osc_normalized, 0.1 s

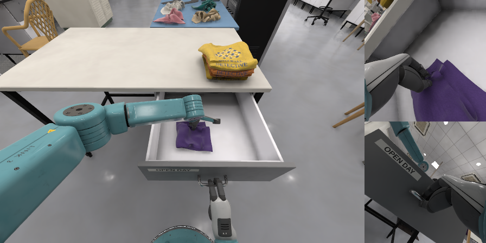R 341 -98 688, 86 0 -50, 50 -1 86, 0, tips 16 41 123, 21 54 125, 4 55 125. L 599 -52 659, -12 0 -99, -99 6 12, 0, tips 15 -38 123, 21 -52 125, 4 -52 124. Base. Head 0 52. Camera 231 0 1169, 62 0 -79, 0 -100 0

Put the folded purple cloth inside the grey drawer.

[0.000, 0.000, 0.000, 0.000, 0.000, 0.000, 1.00, 0.000, 0.000, 0.000, 0.000, 0.000, 0.000, 0.000, 0.000, 0.000, 0.012, -0.012, 0.000, 0.013, 0.023, 0.009, 0.99, 0.000, 0.000, 0.000, 0.000, 0.000, 0.000, 0.000, 0.000, 0.000, 0.000, 0.000, 0.000, 0.000, 0.000]
